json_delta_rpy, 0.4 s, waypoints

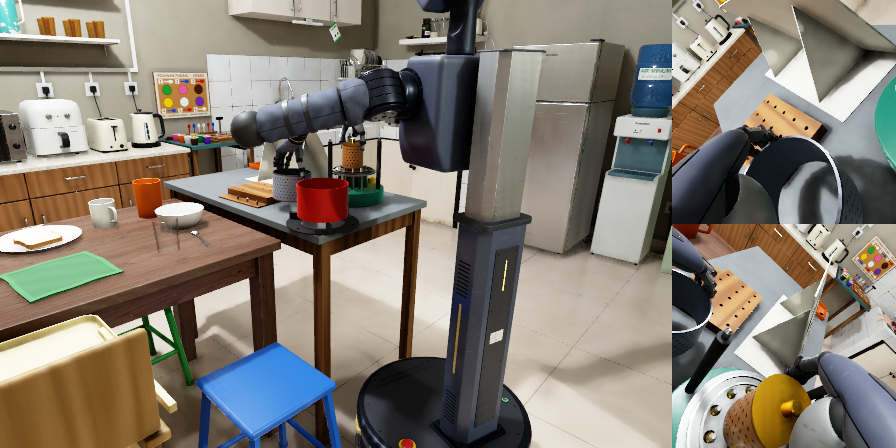R 535 18 1005, 2 -3 -100, 95 31 1, 70, tips 15 5 125, 24 90 125, 7 89 125, -10 42 56, -22 42 51. L 552 247 925, 0 1 -100, -100 -4 0, 96, tips 15 24 117, 22 -119 117, 4 -120 118, -12 -116 117, -28 -109 99. Base. Camera -848 843 1248, 83 -45 -32, -48 -88 0

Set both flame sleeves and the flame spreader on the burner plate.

{"right": {"position": {"x": -1.3, "y": 0.6, "z": -7.1}, "grip": 0.57, "thumb": {"thumb_x": 0.3, "thumb_y": 18.0, "thumb_z": -1.0}, "index": {"index_x": -0.8, "index_y": -7.3, "index_z": 0.3}, "middle": {"middle_x": 0.0, "middle_y": -9.6, "middle_z": -1.0}, "ring": {"ring_x": -0.2, "ring_y": 0.3, "ring_z": -0.2}, "little": {"little_x": 0.4, "little_y": 0.0, "little_z": -0.1}}, "left": {"position": {"x": -0.2, "y": 0.1, "z": 0.4}, "thumb": {"thumb_x": -3.0, "thumb_y": -5.0, "thumb_z": 1.0}, "index": {"index_x": 0.0, "index_y": 13.0, "index_z": 5.0}, "middle": {"middle_x": 0.0, "middle_y": 10.0, "middle_z": 3.0}, "ring": {"ring_x": 1.0, "ring_y": 8.0, "ring_z": 3.0}, "little": {"little_x": 0.0, "little_y": 0.0, "little_z": 0.2}}}
